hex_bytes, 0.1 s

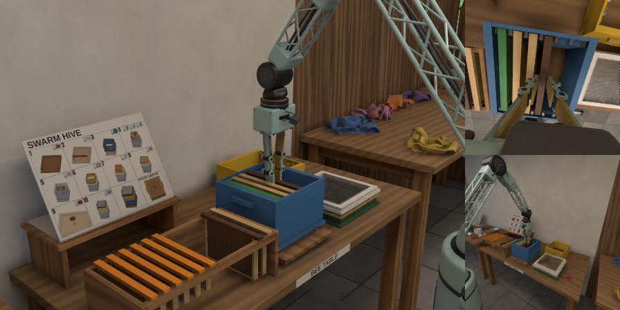R 129 659 1639, 0 100 0, 68 0 73, 25. Base. Camera 874, 0 34 94, 100 1 0

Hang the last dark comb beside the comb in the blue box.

8008007B3800800800DB4800800800
